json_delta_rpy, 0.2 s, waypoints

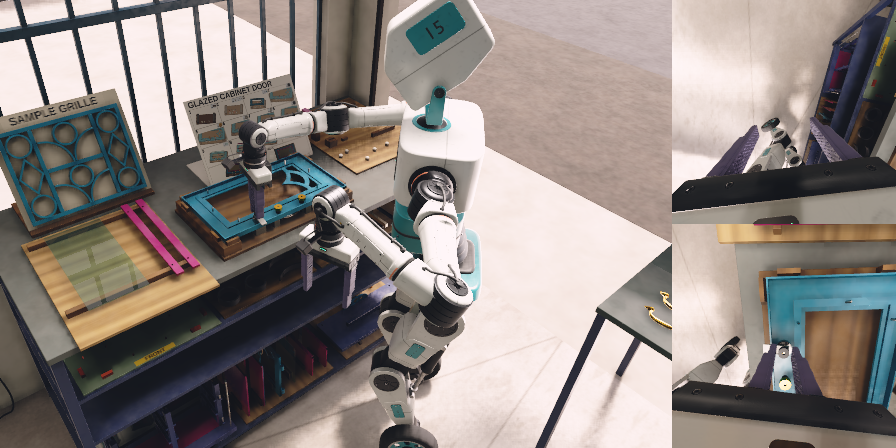R 538 47 91, 0 0 -100, 64 -77 0, 28. L 260 419 169, 0 0 -100, 94 -35 0, 95. Base. Camera 114 1371 1123, 11 -78 -61, -98 -17 4

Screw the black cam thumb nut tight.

{"right": {"position": {"x": 0.1, "y": -0.1, "z": 0.3}, "rotation": {"roll": 0.0, "pitch": 0.0, "yaw": 27.3}}, "left": {"position": {"x": 0.2, "y": 0.3, "z": 0.2}}, "base": {"forward": 0.0, "left": 0.1, "turn_left": 0.0}}
